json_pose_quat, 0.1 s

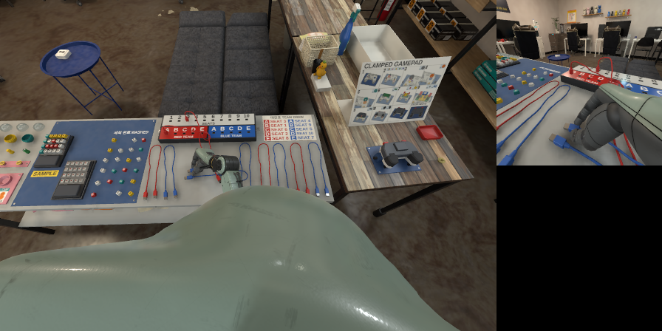R 446 352 23, -28 50 -82, 88 48 0, 1, tips 19 41 149, 22 69 150, 8 53 78, -13 50 69. Base. Camera 93 15 846, 45 10 -88, 23 -97 0
{"arm": {"position": [0.446, 0.352, 0.023], "rotation": [0.258, -0.487, -0.820, -0.152], "gripper": 0.001, "thumb": [0.019, 0.041, 0.149], "index": [0.022, 0.069, 0.150], "middle": [0.008, 0.053, 0.078], "ring": [-0.013, 0.050, 0.069]}, "base": [0.000, 0.000, 0.000]}

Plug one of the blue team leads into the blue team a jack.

{"arm": {"position": [0.448, 0.352, 0.050], "rotation": [0.238, -0.467, -0.838, -0.152], "gripper": 0.000, "thumb": [0.020, 0.050, 0.147], "index": [0.023, 0.061, 0.148], "middle": [0.008, 0.053, 0.076], "ring": [-0.013, 0.051, 0.067]}}
